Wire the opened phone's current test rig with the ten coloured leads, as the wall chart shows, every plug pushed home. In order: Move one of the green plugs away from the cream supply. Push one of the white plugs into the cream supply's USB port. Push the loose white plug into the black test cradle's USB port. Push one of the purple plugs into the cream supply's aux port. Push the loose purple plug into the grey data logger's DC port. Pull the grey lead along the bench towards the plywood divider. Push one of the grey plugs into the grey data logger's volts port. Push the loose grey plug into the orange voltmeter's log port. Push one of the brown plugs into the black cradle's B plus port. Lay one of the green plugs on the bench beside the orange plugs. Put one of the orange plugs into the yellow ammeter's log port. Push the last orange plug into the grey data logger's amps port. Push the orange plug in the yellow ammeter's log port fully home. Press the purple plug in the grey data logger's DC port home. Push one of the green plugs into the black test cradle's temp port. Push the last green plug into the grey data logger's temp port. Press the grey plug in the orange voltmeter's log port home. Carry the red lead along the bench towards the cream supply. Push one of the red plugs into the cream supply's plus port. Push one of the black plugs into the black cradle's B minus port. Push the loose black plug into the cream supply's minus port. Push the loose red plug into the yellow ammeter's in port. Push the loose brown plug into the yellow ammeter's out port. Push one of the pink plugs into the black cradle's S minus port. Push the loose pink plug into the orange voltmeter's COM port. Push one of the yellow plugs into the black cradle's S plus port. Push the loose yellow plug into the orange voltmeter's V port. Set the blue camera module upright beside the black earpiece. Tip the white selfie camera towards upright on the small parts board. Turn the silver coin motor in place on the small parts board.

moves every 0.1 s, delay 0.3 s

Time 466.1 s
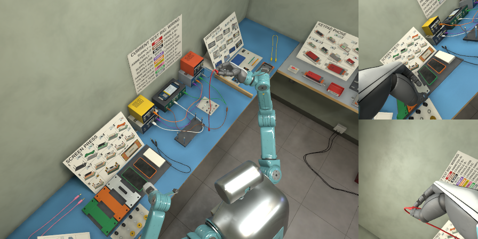C558 R547699431418469452450500587000t517536624i516558626m507545563e623783422 L468814332502600502569500428011t515472624i515435626m506457574e466804254

hold
hold
hold
Rt500507498
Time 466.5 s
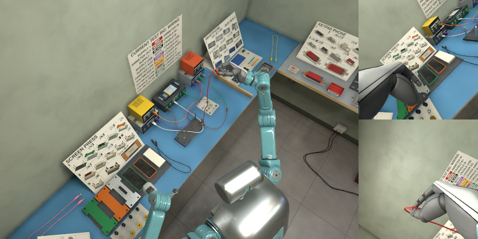C558 R547699431418469452450500587000t517536624i516558626m507545563e623783422 L468814332502600502569500428011t515472624i515435626m506457574e466804254

hold
hold
hold
hold
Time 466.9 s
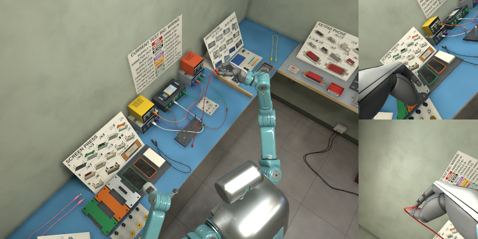C558 R547699431418469452450500587000t516536624i516558626m507545563e623783422 L468814332502600502569500428011t515472624i515435626m506457574e466804254

hold
hold
hold
hold
